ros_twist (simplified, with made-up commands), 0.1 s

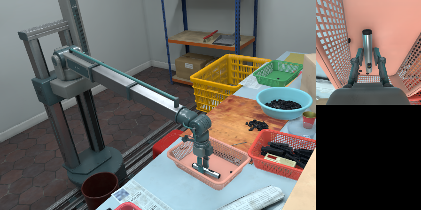R 1066 -46 747, 0 1 -100, -1 100 1, 29. Base. Camera 1670 -860 1629, -63 61 -47, 74 66 -12

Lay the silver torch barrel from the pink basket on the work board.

twist: {linear: {x: 0.000, y: 0.000, z: 0.000}, angular: {x: 0.00, y: 0.00, z: 0.00}}
gripper: {position: 0.029}
cmd_vel: {linear: {x: 0.000, y: 0.000}, angular: {z: 0.00}}
